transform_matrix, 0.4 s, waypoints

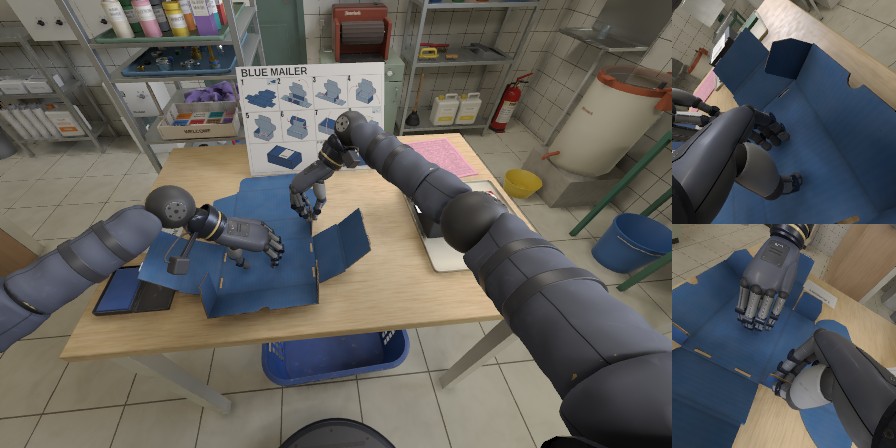R 591 18 56, -23 -1 -97, -6 100 0, 0, tips 15 38 124, 21 51 125, 4 52 125, -13 52 122, -28 49 109. L 490 137 18, 10 0 -100, -6 100 -1, 46, tips 15 -17 124, 21 -77 125, 4 -78 125, -12 -78 122, -28 -80 109. Base. Camera 126 -7 534, 67 -5 -74, -8 -100 0
right matrix: -0.972 -0.063 -0.225 0.591 -0.062 0.998 -0.014 0.018 0.226 0.000 -0.974 0.056; gripper: 0.000; thumb: 0.015 0.038 0.124; index: 0.021 0.051 0.125; middle: 0.004 0.052 0.125; ring: -0.013 0.052 0.122; little: -0.028 0.049 0.109
left matrix: -0.993 -0.061 0.099 0.490 -0.062 0.998 -0.004 0.137 -0.098 -0.010 -0.995 0.018; gripper: 0.046; thumb: 0.015 -0.017 0.124; index: 0.021 -0.077 0.125; middle: 0.004 -0.078 0.125; ring: -0.012 -0.078 0.122; little: -0.028 -0.080 0.109
base: 0.000 0.000 0.000

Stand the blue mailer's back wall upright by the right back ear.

right matrix: -0.979 -0.061 -0.196 0.587 -0.060 0.998 -0.011 0.020 0.196 0.001 -0.981 0.057; thumb: 0.017 0.055 0.117; index: 0.020 0.041 0.121; middle: 0.004 0.047 0.123; ring: -0.012 0.047 0.121; little: -0.028 0.050 0.109
left matrix: -0.994 -0.057 0.090 0.489 -0.057 0.998 0.007 0.139 -0.091 0.002 -0.996 0.006; gripper: 0.052; thumb: 0.014 -0.013 0.125; index: 0.022 -0.083 0.126
